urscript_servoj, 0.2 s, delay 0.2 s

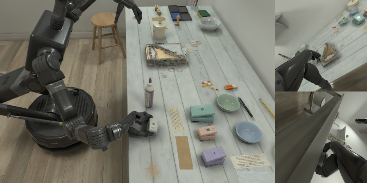R joints 53 38 43 88 83 -87 -130, 616 -546 775, 97 -16 -21, 16 99 -1, 49, tips 13 15 124, 23 79 126, 6 79 125, -10 43 56, -22 42 51. L joints 153 6 -74 81 -93 106 -106, 537 -51 989, 0 0 -100, -100 0 0, 96, tips 15 12 123, 21 -106 124, 4 -106 125, -13 -107 122, -28 -104 102. Torso joints 31. Camera 536 -1036 1503, 4 69 -72, 100 -5 0
servoj([0.9230, 0.6627, 0.7543, 1.5363, 1.4426, -1.5268, -2.2609]) # right
rq_move(124) # right
set_thumb([0.013, 0.015, 0.124]) # right
set_index([0.023, 0.079, 0.126]) # right
set_middle([0.006, 0.079, 0.125]) # right
set_ring([-0.010, 0.043, 0.056]) # right
set_little([-0.022, 0.042, 0.051]) # right
servoj([2.6751, 0.1115, -1.2901, 1.4086, -1.6265, 1.8443, -1.8513]) # left
rq_move(0) # left
set_thumb([0.015, 0.012, 0.123]) # left
set_index([0.021, -0.106, 0.124]) # left
set_middle([0.004, -0.106, 0.125]) # left
set_ring([-0.013, -0.107, 0.122]) # left
set_little([-0.028, -0.104, 0.102]) # left
set_torso([0.031])

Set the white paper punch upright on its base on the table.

servoj([0.9192, 0.6577, 0.7584, 1.5352, 1.4453, -1.5276, -2.2583]) # right
rq_move(164) # right
set_thumb([0.015, 0.022, 0.124]) # right
set_index([0.023, 0.077, 0.126]) # right
set_middle([0.006, 0.075, 0.125]) # right
set_ring([-0.011, 0.043, 0.056]) # right
set_little([-0.021, 0.041, 0.051]) # right
servoj([2.6761, 0.1111, -1.2898, 1.4078, -1.6264, 1.8446, -1.8516]) # left
